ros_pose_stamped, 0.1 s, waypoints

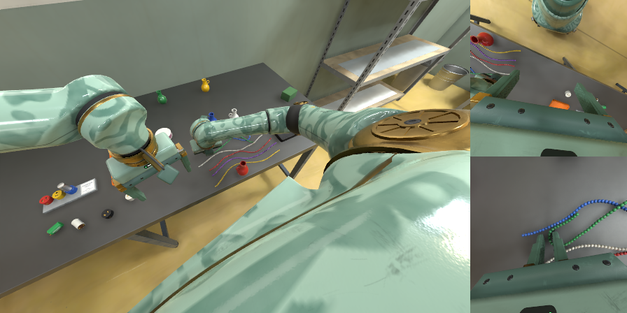R 508 -204 15, 36 -11 -93, -29 -96 0, 17. L 347 -14 227, 0 0 -100, 0 100 0, 110. Camera 114 -44 576, 43 -35 -83, -63 -78 0
right_pose: {position: {x: 0.5084, y: -0.2036, z: 0.0149}, orientation: {x: 0.970, y: -0.146, z: 0.191, w: 0.028}}
right_gripper: {position: 0.0168}
left_pose: {position: {x: 0.3471, y: -0.0143, z: 0.2265}, orientation: {x: 0.000, y: 1.000, z: 0.000, w: 0.000}}
left_gripper: {position: 0.1100}

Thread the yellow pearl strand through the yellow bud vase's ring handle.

right_pose: {position: {x: 0.5082, y: -0.2040, z: 0.0199}, orientation: {x: 0.969, y: -0.148, z: 0.194, w: 0.025}}
right_gripper: {position: 0.0161}
left_pose: {position: {x: 0.3514, y: -0.0156, z: 0.2245}, orientation: {x: -0.033, y: 0.999, z: -0.009, w: 0.001}}
left_gripper: {position: 0.0700}
